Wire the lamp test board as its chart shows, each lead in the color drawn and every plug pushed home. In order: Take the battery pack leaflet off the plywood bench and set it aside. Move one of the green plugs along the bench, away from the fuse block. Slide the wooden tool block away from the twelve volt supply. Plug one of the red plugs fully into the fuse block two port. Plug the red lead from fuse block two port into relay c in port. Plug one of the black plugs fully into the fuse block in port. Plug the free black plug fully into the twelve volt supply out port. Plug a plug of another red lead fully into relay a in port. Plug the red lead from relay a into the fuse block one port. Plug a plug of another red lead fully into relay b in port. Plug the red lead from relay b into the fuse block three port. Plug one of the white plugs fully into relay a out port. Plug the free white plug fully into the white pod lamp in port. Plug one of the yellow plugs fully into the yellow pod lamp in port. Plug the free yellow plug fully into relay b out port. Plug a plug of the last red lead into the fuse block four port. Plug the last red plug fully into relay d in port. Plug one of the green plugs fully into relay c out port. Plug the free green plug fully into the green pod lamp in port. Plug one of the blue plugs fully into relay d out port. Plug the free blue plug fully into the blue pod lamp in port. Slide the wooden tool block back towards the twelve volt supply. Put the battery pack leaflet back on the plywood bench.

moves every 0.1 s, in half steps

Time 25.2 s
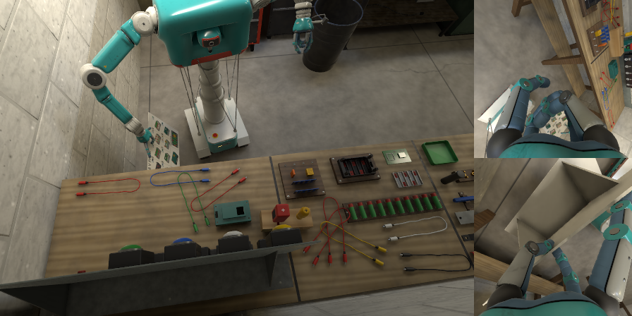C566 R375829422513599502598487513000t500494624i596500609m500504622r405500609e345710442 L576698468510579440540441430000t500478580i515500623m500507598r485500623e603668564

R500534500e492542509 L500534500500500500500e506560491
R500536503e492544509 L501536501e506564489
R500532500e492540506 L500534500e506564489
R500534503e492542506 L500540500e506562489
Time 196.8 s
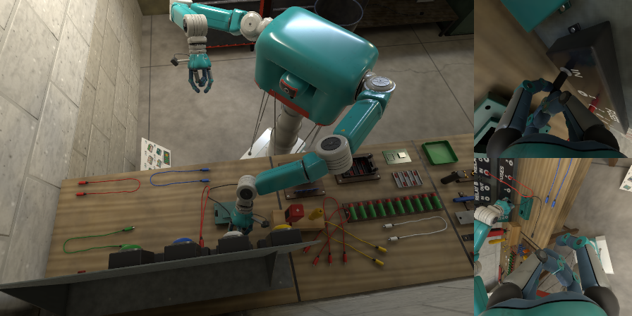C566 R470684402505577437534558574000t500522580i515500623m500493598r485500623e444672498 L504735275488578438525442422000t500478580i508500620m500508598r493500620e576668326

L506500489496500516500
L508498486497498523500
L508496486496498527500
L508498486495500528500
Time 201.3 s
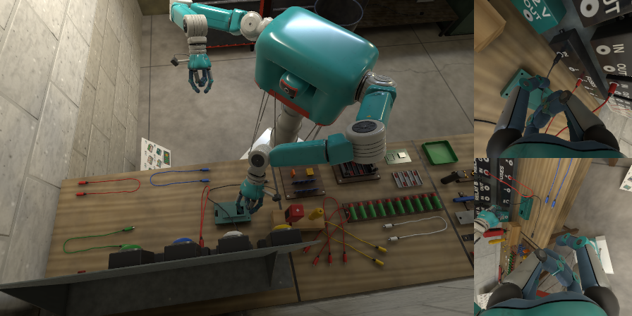C566 R470684401505577437534558574000t500522580i515500623m500492598r485500623e444672498 L512711295481576438518441421000t500478580i516500623m500508598r485500623e587643324

L543422565501514496500
L550424563501516496500
L559430560500516494500
L564432560500516494500
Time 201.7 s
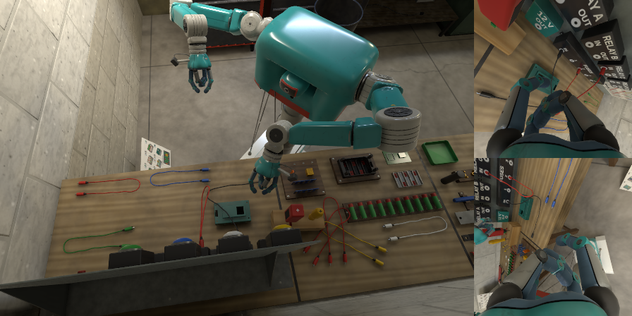C566 R470684401505577437534558574000t500522580i515500623m500493598r485500623e444672498 L523695308476577441506441420000t500478580i516500623m500508598r485500623e600629325

L569434559500516494500e572450512
L569436556500516494500e572454515
L567434557499516496500e575460515
L567436557500516497500e577466516
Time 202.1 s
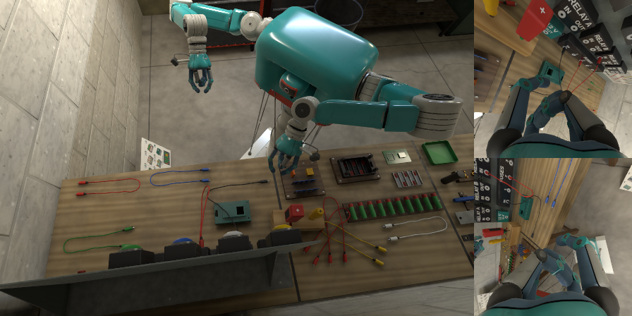C566 R470684402505577437534558574000t500522580i515500623m500493598r485500623e444672498 L536684319472577443496440420000t500478580i516500623m500508598r485500623e616619327

L561444552501514496500
L553450543500512494500
L537462531500510497500
L524474521500506497500
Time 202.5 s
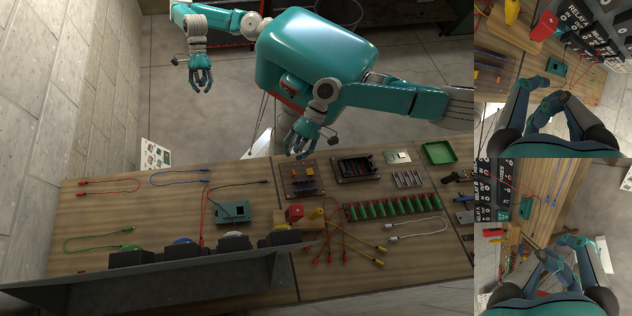C566 R470684402505577437534558574000t500522580i515500623m500493598r485500623e444672498 L548673329468578446487440421000t500478580i516500623m500508598r485500623e629615330

L513486513
hold
L500498500500500500500
hold
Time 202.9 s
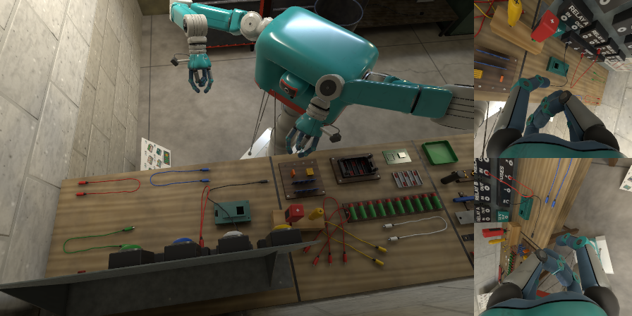C566 R470684402505577437534558574000t500522580i515500623m500493598r485500623e444672498 L549672330469579447486440421000t500478580i516500623m500508598r485500623e630615331

hold
B496500494
B489500484
B481500471
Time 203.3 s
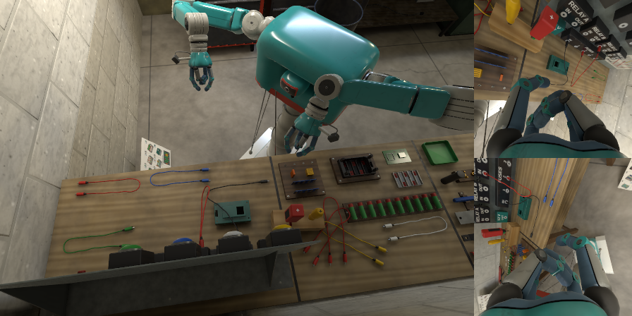C566 R470685404504577437535558573000t500522580i515500623m500492598r485500623e447672501 L548673331468579447484441421000t500478580i516500623m500508598r485500623e630615331

R506494508 B473500460
L503496506 B466499448
R501498504 L500496503 B460499437
L499498501 B455499424
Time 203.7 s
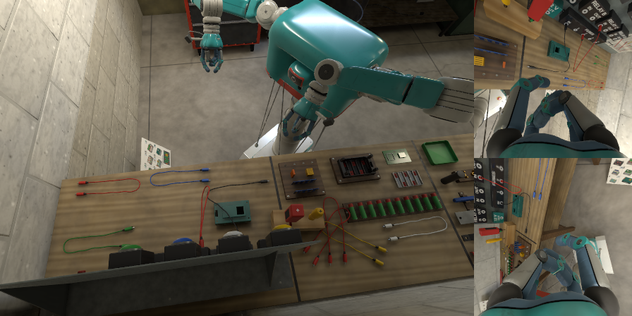C566 R480684431495577437545558568000t500522580i515500623m500493598r485500623e466672526 L546672348461579452474441424000t500478580i516500623m500508598r485500623e628615336

B451499414
R501496501 L501498501500502500500 B448498406
L500498500 B446498396
R500498503 B445498392
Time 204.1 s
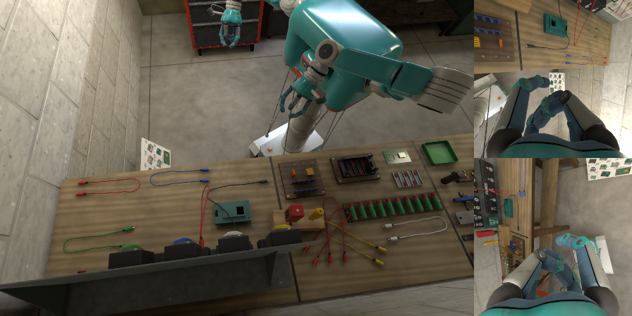C566 R497684466482577439557559558000t500522580i515500623m500493598r485500623e501672560 L546672371452579461459441431000t500478580i516500623m500508598r485500623e623615342

B446496395
L499498499 B447496396
B450495400
B454494407
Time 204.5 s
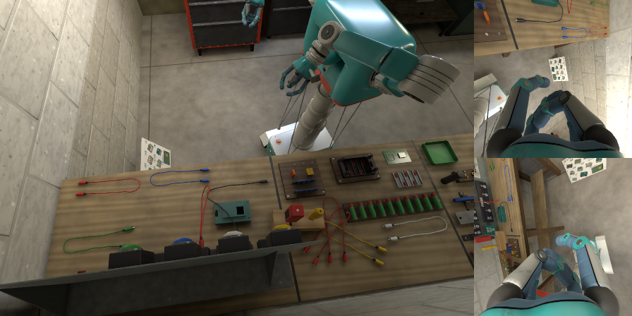C566 R519684497470577444568559544000t500522580i515500623m500493598r485500623e544672589 L547672394445579472445441441000t500478580i516500623m500508598r485500623e617615350

B460492416
R497498497 B466491424
B473491435
B482490448
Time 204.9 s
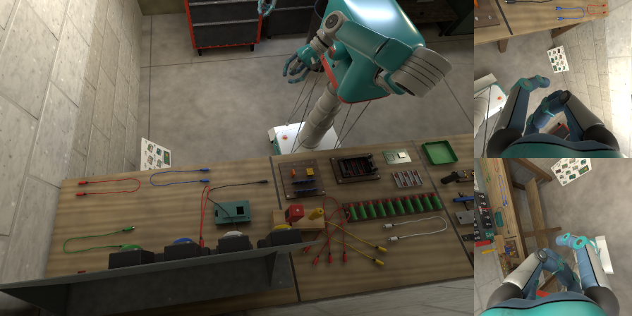C566 R535684513463577448573559536000t500522580i515500623m500493598r485500623e574672602 L550672407442579479438440448000t500478580i516500623m500508598r485500623e614615356

R497500497 L499500499 B491489461
R496500499 L499500499 B501488477
L497500497500498500500 B513488491
R497498497 L499498496 B526488504
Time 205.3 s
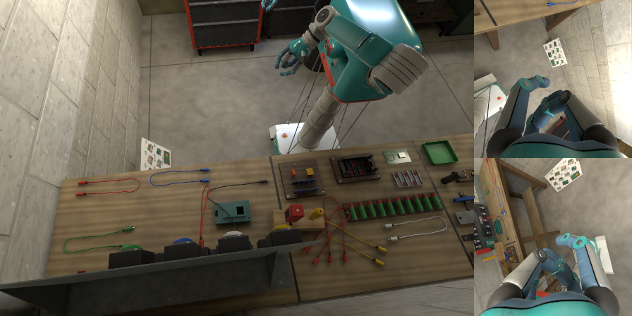C566 R537684522459577452576559529000t500522580i515500623m500492598r485500623e586672608 L543672415440578484434440454000t500478580i516500623m500508598r485500623e602615359

B537489519
R493500496 B546491522
B555492522
B561493522
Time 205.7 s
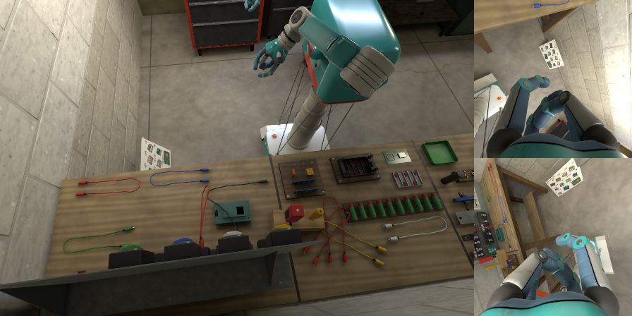C566 R518684520459577452576559529000t500522580i515500623m500493598r485500623e567672606 L523672414440578484434440454000t500478580i516500623m500508598r485500623e582615357

B565494522
B566495523
L499500499 B564496523
B562497522
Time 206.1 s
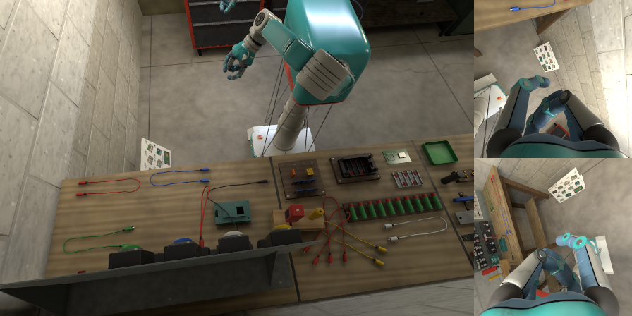C566 R486684517459577452576558529000t500522580i515500623m500493598r485500623e539672604 L492672411440579484434441454000t500478580i516500623m500508598r485500623e554615354

B556498521
B548498520
B538499518
B527499517
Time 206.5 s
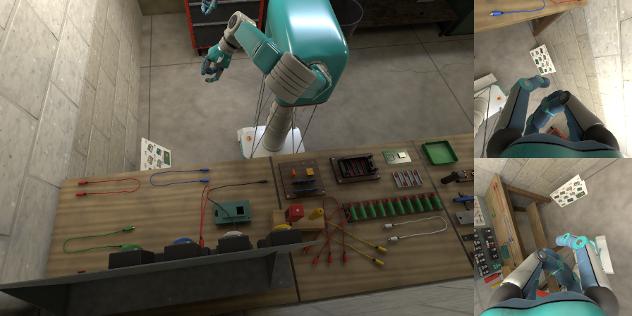C566 R466684514460577451576558530000t500522580i515500623m500493598r485500623e517672601 L473672408441579483435441453000t500478580i516500623m500508598r485500623e535615352

B515499515
B506500513
B503500512
B503501517
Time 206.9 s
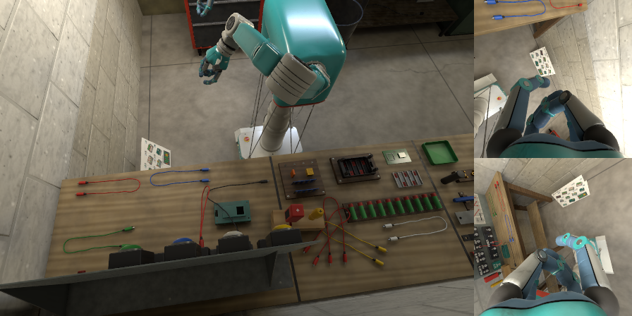C566 R463684511461577450574559532000t500522580i515500623m500493598r485500623e508672600 L473672405441578481437440451000t500478580i516500623m500508598r485500623e534615351

B505501525
B508502532
R500498497 L501498499 B510503540
B512504548
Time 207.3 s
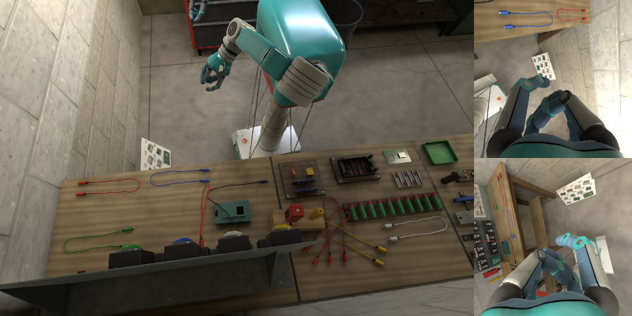C566 R456684502465577447571559538000t500522580i515500623m500492598r485500623e493672594 L475672397443578476441440446000t500478580i516500623m500508598r485500623e541615348

B514505553
B516507556
B518508558
L500498497 B520510559
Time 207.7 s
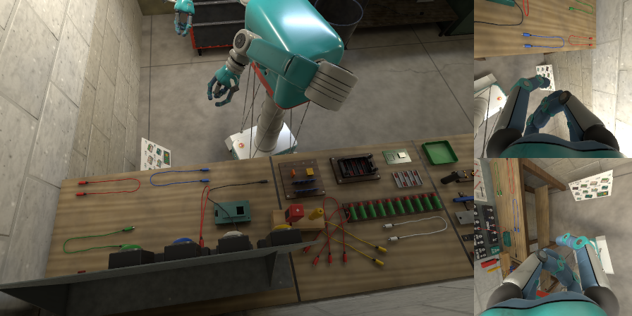C566 R442684475478577440561558553000t500522580i515500623m500493598r485500623e462672576 L485672377449578464454440434000t500478580i516500623m500508598r485500623e557615345

L500498497 B520511557
B521513558
B522515558
B524517561
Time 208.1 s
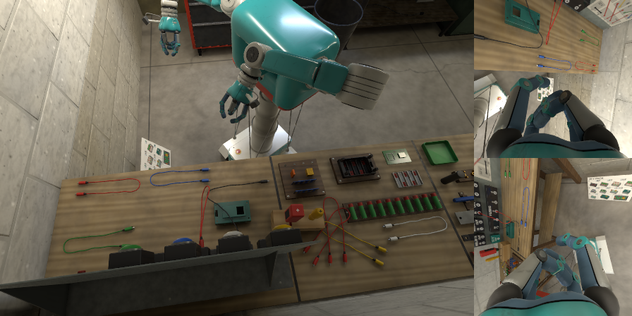C566 R434684446492577437547558566000t500522580i515500623m500493598r485500623e431672548 L498672360459578453471440425000t500478580i516500623m500508598r485500623e576615345

R500498497 B525519564
B526520565
R500498500 B527522564
B526524562
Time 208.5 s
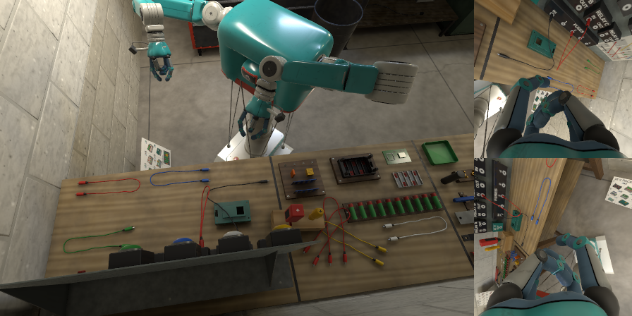C566 R432684416506577437532558574000t500522580i515500623m500493598r485500623e404672511 L512672346470578446487440421000t500478580i516500623m500508598r485500623e594615348

B525525562
B524527558
B523529553
B521531549
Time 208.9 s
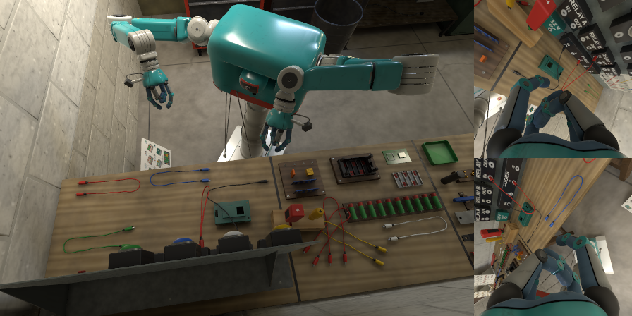C566 R437684380522577440512558580000t500522580i515500623m500493598r485500623e387672469 L533672332485578440508440420000t500478580i516500623m500508598r485500623e609615355

B519533545
L501498501 B517535539
B515537532
B513538527
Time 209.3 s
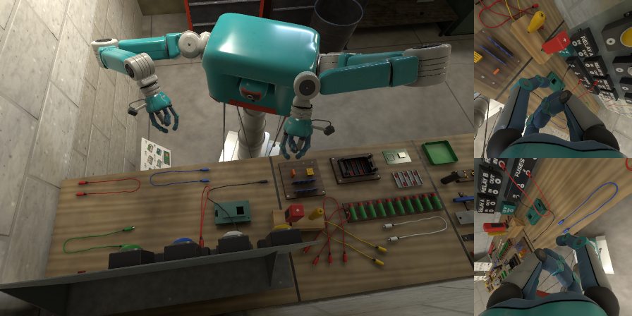C566 R444684359531577445500558581000t500522580i515500623m500492598r485500623e380672435 L546672327494579438520440422000t500478580i516500623m500508598r485500623e620615362

B511539519
B508541512
B505542504
B503543496
